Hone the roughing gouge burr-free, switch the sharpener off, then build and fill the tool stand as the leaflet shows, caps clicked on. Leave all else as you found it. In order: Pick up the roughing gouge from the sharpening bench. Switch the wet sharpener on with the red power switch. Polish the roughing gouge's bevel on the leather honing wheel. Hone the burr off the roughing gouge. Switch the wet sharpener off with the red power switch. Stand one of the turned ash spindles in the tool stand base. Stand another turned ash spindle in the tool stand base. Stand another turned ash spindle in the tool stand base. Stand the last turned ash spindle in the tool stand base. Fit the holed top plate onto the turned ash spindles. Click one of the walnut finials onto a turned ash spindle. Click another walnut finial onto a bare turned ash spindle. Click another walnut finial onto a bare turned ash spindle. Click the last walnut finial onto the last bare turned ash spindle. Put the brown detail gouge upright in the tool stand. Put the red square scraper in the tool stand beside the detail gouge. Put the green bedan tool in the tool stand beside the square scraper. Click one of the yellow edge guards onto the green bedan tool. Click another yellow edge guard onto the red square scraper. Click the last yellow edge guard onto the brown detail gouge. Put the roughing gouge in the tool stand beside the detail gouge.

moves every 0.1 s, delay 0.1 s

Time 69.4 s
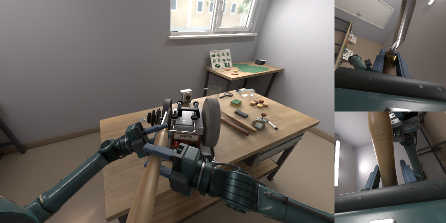C533 R484575308409503542498599488046e603587259 L499578338596473510471406520026e402605273 E516532

R498501498498499500500 L498502497501502515500
R498501499 L498503497501502514500
R498502499499500500500 L498505498501502513500
R499508498 L498509499500502511500
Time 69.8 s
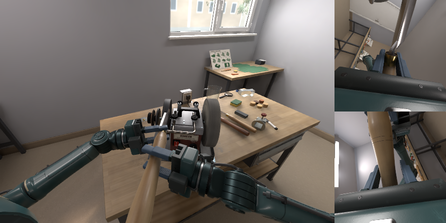C533 R483576307409504541498599486046e602587259 L498580337600494507493402519026e393594279 E516532

R499512498 L499512499500501508500
R499508499 L499508499
L500502499500500501500
R500500500
